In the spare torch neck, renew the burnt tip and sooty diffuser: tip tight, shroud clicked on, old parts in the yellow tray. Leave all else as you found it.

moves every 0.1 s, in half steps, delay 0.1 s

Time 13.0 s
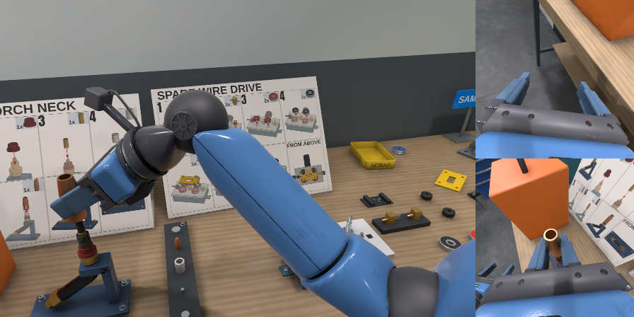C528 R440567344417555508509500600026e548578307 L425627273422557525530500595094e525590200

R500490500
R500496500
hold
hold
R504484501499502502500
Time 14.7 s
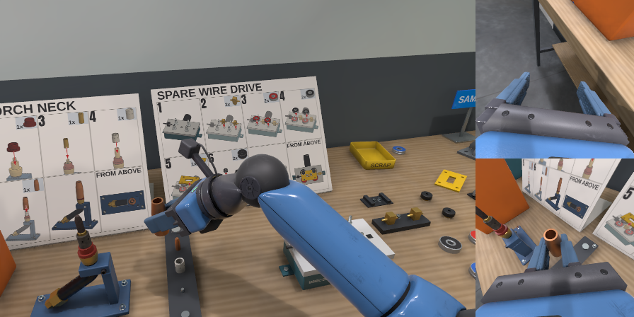C528 R464595366423554533539500592026e569590301 L425627273422557525530500595094e525590200

R508514507
hold
R502500501
hold
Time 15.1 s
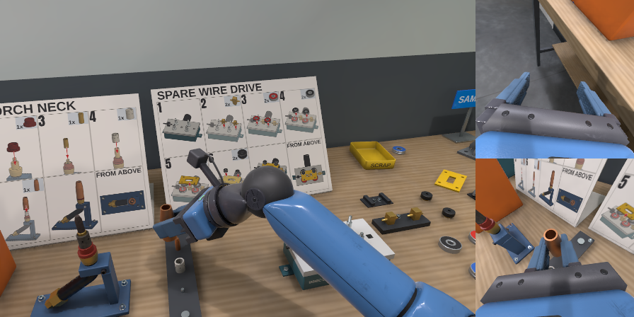C528 R466599368423554535541500591026e571591300 L425627273422557525530500595094e525590200

hold
R498498514500502500500
R497498532500506500500
R497502560500510500500
R495512580501510498500
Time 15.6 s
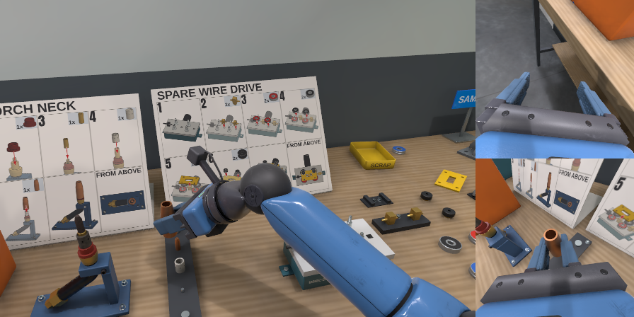C528 R466599372424554536543500590026e569590302 L425627273422557525530500595094e525590200

R495532572501510498500
R498548548500508500500
R501546523
R501534504
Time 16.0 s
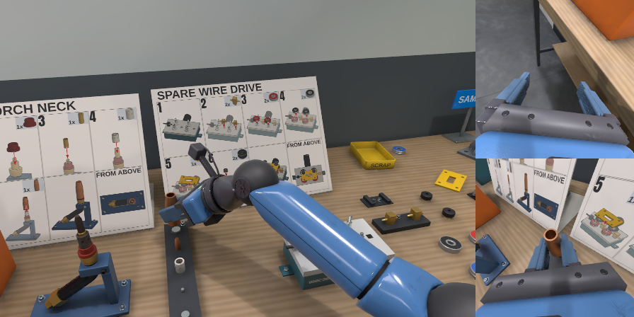C528 R465605386427555541549500587026e565587308 L425627273422557525530500595094e525590200

R501522498
R501514498
hold
R500502500
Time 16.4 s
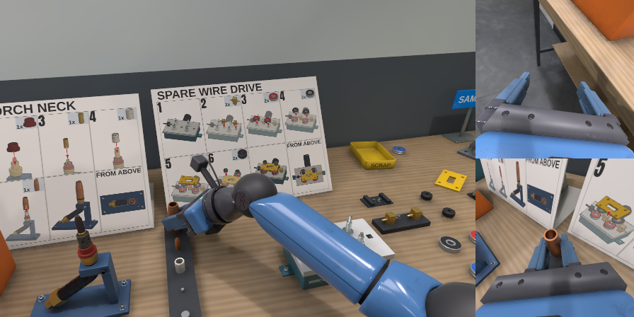C528 R465611387427555541549500587026e566587308 L425627273422557525530500595094e525590200

hold
hold
R501500498500500500520
hold
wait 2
